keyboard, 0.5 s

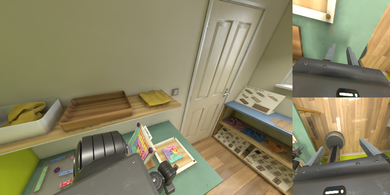R 492 397 -137, 0 100 0, 49 0 -87, 110. L 116 782 274, 5 100 4, 41 2 -91, 35. Base. Head 61 28. Camera 850, 0 47 88, 100 0 0

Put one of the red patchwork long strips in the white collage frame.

B -143 0 -0.2
